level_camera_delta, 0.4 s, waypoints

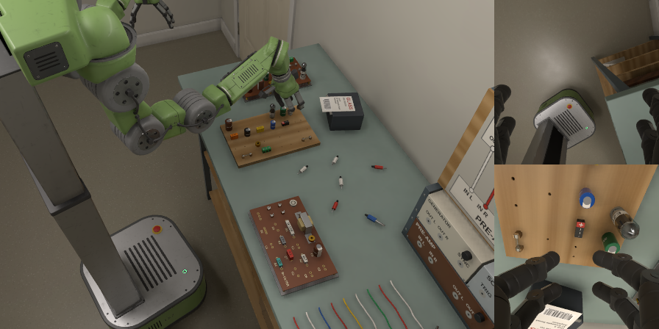R 140 1017 1094, 25 96 14, -51 1 86, 32, tips 19 -24 146, 18 24 146, -18 24 146, -18 -24 146. L -367 934 1465, 0 100 0, 100 0 -2, 126, tips 18 74 147, 18 -74 147, -18 -74 147, -18 74 147. Base. Camera 1124, -1 77 63, 100 1 0

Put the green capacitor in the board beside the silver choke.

R494524557508477491501t500500500i500500500m500500500r500501500 L500500500 B500500500
